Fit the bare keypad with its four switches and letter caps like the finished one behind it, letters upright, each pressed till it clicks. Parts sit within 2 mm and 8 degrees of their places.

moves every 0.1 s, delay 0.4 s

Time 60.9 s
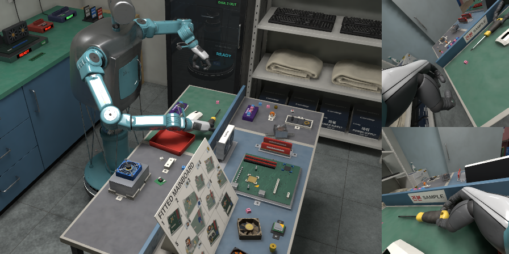C535 R530780649537554575590500456019t515529624i520561625m505564624e418752621 L522753747500600500408500539013t517473606i517433608m506456574e497722828

R499494500
R499490500
R499488501t502538482m501490496
R499487501
R498487501
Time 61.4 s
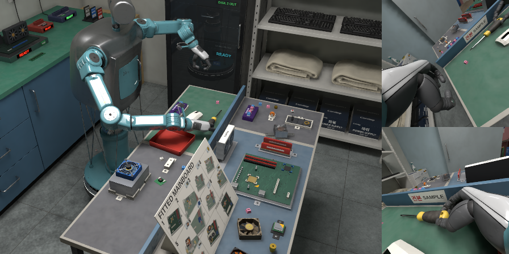C535 R530780649537555575590500456019t517529624i519562625m504563624e418751621 L522753747500600500408500539013t517473606i517433608m506456574e497722828

R498486500
R499488500
R499490501
R499493501
R499495501
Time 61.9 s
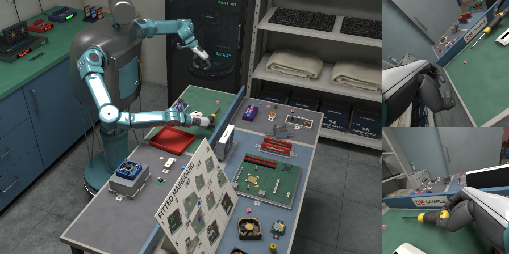C535 R529773649537555575590500456019t515529624i519562625m505563624e417749619 L522753747500600500408500539013t517473606i517433608m506456574e497722828

R500497500
hold
R500499500
hold
hold
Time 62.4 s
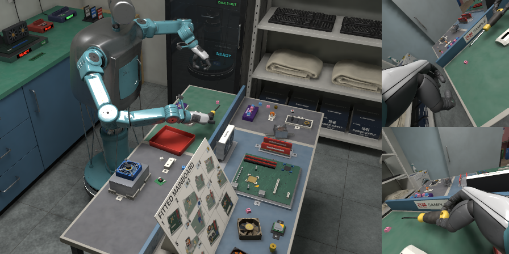C535 R529769650537555575590500456019t515529624i519562625m505563624e417747618 L522753747500600500408500539013t517473606i517433608m506456574e497722828

hold
Lt500501501i500499502m500500501
Lt501507509i499491511m500499512
Lt501520517i500477517m498486535
Lt500531516i502469513m498456547
Lt498530508i504475505m498442537
Lt497521500i504488500m500456516
Li503493499m500474502
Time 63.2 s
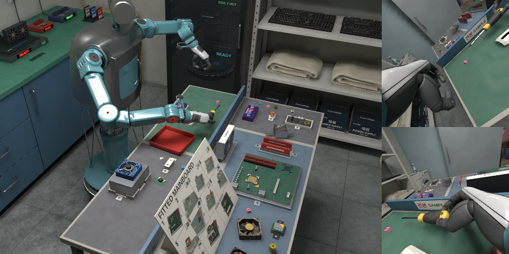C535 R529769650537555575590500456019t515529624i519562625m505563624e417747618 L522753747500600500408500539016t518475609i517430612m506457577e497722828

hold
hold
hold
hold
R497493500499499501500 Lt500495501i500504501m500501500
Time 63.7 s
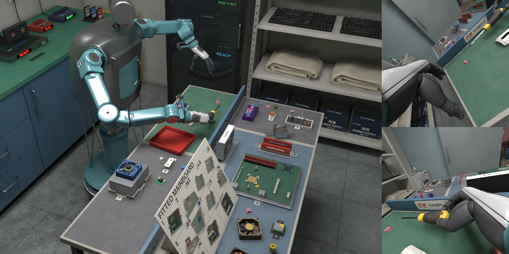C535 R529769650537555575590500456019t515529624i519562625m505563624e417747618 L522753747500600500408500539096t516511623i521397625m504399626e497722828

R494484499498499502500 Lt500488501i500511501m500506500
R488470498495499502500 Lt500484501i500515501m500512500
R482460499492498503500 Lt500487500i500513500m500512500
R477453498490497504500 Lt500494500i500505500m500512500
R474452497490497505500e491467483 Lt500497500i500504500m500505500
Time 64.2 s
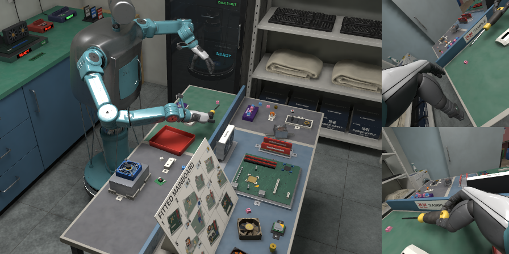C535 R528767650535556575590500457019t515529624i519562625m505563624e416747617 L523753747500600500408500539096t515510624i521397625m504395625e497722828

R469456494488498506500 Lm500505500
R464463492486499507500
R459471489484499508500 L501500496
R457477488483499508500 L503501491
R457481487483499508500 L507503483500501500500
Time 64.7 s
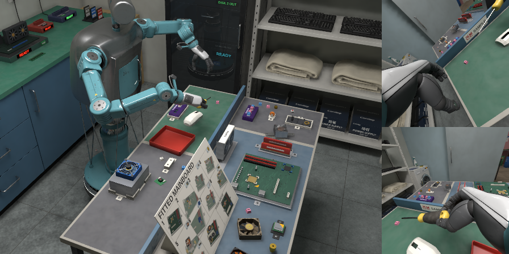C535 R516745648529570566592500460019t515529624i519562625m505563624e412734610 L523753747500600500408500539069t516495624i521412625m504410625e497722828

R457481487483499508500 L509505476500502500500
R457482487483499508500 L510506471
R457482488483500508500 L511506470500501500500e512503472
R456482487483500508500 L511506470500501500500
R456482487483499508500 L512505470500502500500
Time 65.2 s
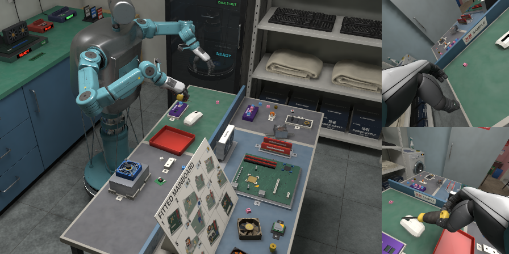C535 R494733641518589541592500461019t515529624i519562625m505563624e402720603 L525754741500600500408500540066t516494624i521413625m504413625e499723824

R457482488483499509500 L511506470
R458483488484499508500 L511506470499501499500
R464485490486499507500 L511506470499501499500
R471489492489500506500 L511506470500502500500
R481492494492500505500t502538482m500489495 L511505470
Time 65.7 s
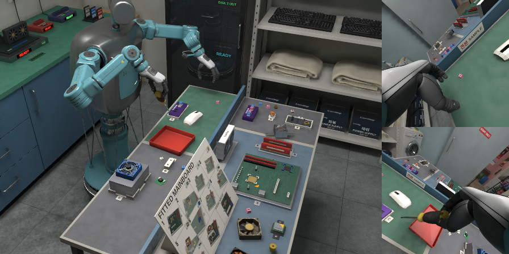C535 R472724633507599514592499461019t515529624i519562625m505563624e392711601 L530757727499600501409499542066t516494624i521413625m504413625e505725809

R488495496495500503500 L511505471499501499500
R494497499 L509504475499501499500
R498499500499499501500 L507504481
L505503487500501500500
L504502491
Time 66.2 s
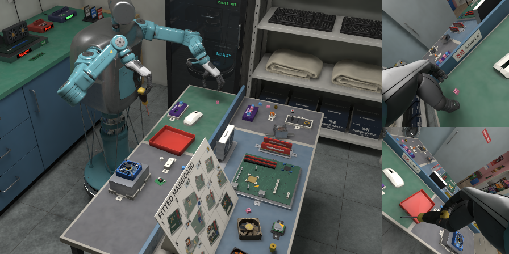C535 R455717627496599490592500461019t515529624i519562625m505564624e386706601 L536760711499600501410499544066t516494624i521413625m504413625e508727794

Rt505537483m500488495
hold
L500500500
hold
hold
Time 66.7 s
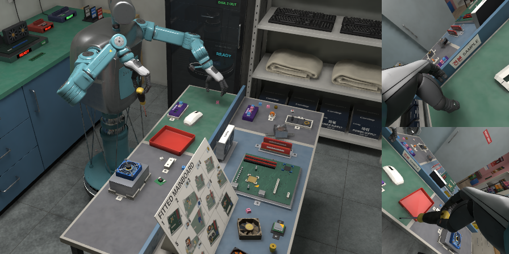C535 R453717627494599487592500461019t513529624i519562625m504564624e385706601 L540762701499600500411499546066t516494624i521413625m504413625e508727784

hold
B499498500
B496492500
B491484500
B486476500
L498499499 B481468500
B477461501
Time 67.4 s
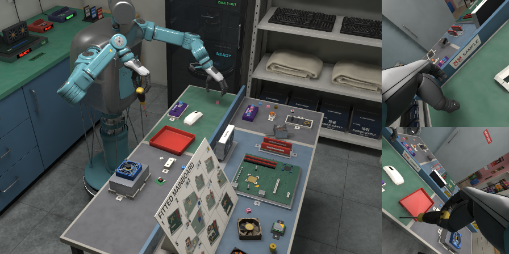C535 R453717627494599487592501461019t514529624i519562625m504564624e385706601 L540762701500600500411500546066t516494624i521413625m504413625e507727784

B474455501
B472450501
B470446500
B468444500
B467442501
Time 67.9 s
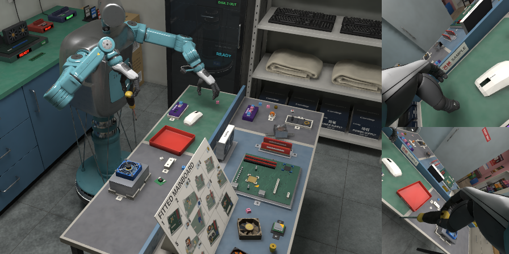C535 R442717618494599487592501461019t514529624i519562625m504564624e372706591 L529762693500600500411500546066t516494624i521413625m504413625e494727774

B466441501
B467442501
B468445500
B470448500
B473453501
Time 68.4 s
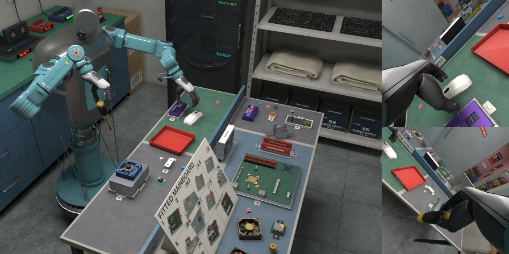C535 R413717596494599487592500462019t514529624i519562625m504564624e345706570 L499762670500600500411500545066t516494624i521413625m504413625e467727753

B476458501
B479464500
B483471500
B488479500
B493487500
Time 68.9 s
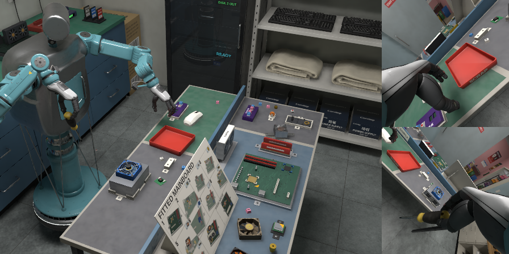C535 R385717575494599487592500462019t514529624i519562625m504564624e318706549 L472762650500600500411500545066t516494624i521413625m504413625e439727733

Rt506537483i500473487 B497495500
hold
hold
Ri498475488
hold
